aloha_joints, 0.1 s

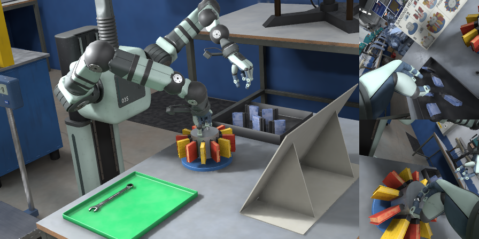R joints 130 17 37 92 2 -54 -101, 459 -34 102, 1 1 -100, -44 90 0, 3, tips 15 28 90, 15 49 91, 6 36 58, -8 34 52. L joints 151 56 57 128 71 -3 -23, 447 246 180, 0 1 -100, -100 4 0, 14, tips 13 -21 104, 13 -57 105, 5 -37 63, -8 -28 56. Torso joints 596. Base. Camera 1416 -1277 784, -60 71 -37, 79 61 -9
[2.628, 0.978, 0.999, 2.230, 1.241, -0.046, -0.409, 0.17, 0.013, -0.021, 0.104, 0.013, -0.057, 0.105, 0.005, -0.037, 0.063, -0.008, -0.028, 0.056, 2.272, 0.293, 0.651, 1.612, 0.034, -0.951, -1.756, 0.03, 0.015, 0.028, 0.090, 0.015, 0.049, 0.091, 0.006, 0.036, 0.058, -0.008, 0.034, 0.052, 0.596, 0.000, 0.000, 0.000]

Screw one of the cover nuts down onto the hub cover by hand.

[2.628, 0.976, 0.999, 2.230, 1.241, -0.046, -0.408, 0.17, 0.014, -0.021, 0.104, 0.013, -0.057, 0.105, 0.005, -0.037, 0.063, -0.008, -0.028, 0.056, 2.340, 0.419, 0.688, 1.832, 0.135, -0.567, -1.424, 0.00, 0.015, 0.031, 0.089, 0.016, 0.043, 0.089, 0.006, 0.036, 0.056, -0.008, 0.034, 0.050, 0.596, 0.000, 0.000, 0.000]
